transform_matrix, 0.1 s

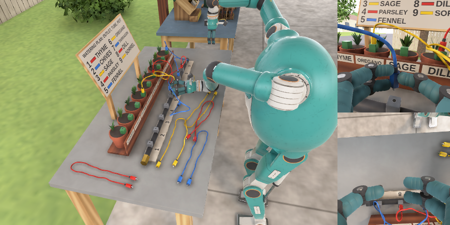R 368 -422 224, -2 1 -100, 1 100 0, 26, tips 0 -22 129, 12 21 130, -12 21 131. L 560 -113 98, 98 21 0, 21 -98 1, 6, tips 0 14 131, 12 -8 132, -12 -11 131. Base. Camera 190 1028 933, 25 -72 -65, -96 -25 -8
right matrix: -1.000 0.008 -0.018 0.368 0.008 1.000 0.005 -0.422 0.018 0.005 -1.000 0.224; gripper: 0.026; thumb: 0.000 -0.022 0.129; index: 0.012 0.021 0.130; middle: -0.012 0.021 0.131
left matrix: 0.001 0.211 0.978 0.560 0.013 -0.977 0.211 -0.113 1.000 0.012 -0.004 0.098; gripper: 0.006; thumb: 0.000 0.014 0.131; index: 0.012 -0.008 0.132; middle: -0.012 -0.011 0.131
base: 0.000 0.000 0.000

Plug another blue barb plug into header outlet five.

right matrix: -1.000 0.008 -0.018 0.368 0.008 1.000 0.005 -0.422 0.019 0.005 -1.000 0.224; index: 0.012 0.022 0.130; middle: -0.012 0.022 0.131
left matrix: 0.002 0.214 0.977 0.561 0.011 -0.977 0.214 -0.112 1.000 0.010 -0.004 0.091; gripper: 0.000; thumb: 0.000 -0.003 0.119; index: 0.012 0.007 0.122; middle: -0.012 0.003 0.123
